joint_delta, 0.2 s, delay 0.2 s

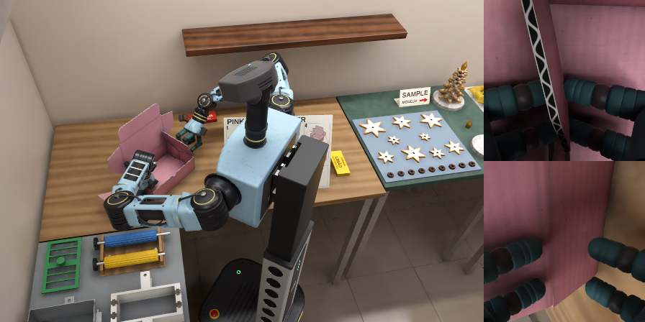R joints 91 67 -122 105 -43 36 -82, 439 -177 68, 10 72 -69, -9 -68 -73, 30, tips 19 -22 108, 19 24 109, -19 24 109, -19 -23 108. L joints 73 22 -100 87 -117 67 -26, 499 42 -2, 21 -3 -98, -15 -99 0, 0, tips 19 5 108, 19 -8 107, -19 -8 107, -19 7 107. Torso joints 750. Base. Camera -310 832 1351, 29 -61 -73, -89 -46 3

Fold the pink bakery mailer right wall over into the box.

R522493480531461469563505t499494504i500500500m500500500r500497502 L490497494488493488499500t500497498i500506498m500505498r500496497 T499 B500500500
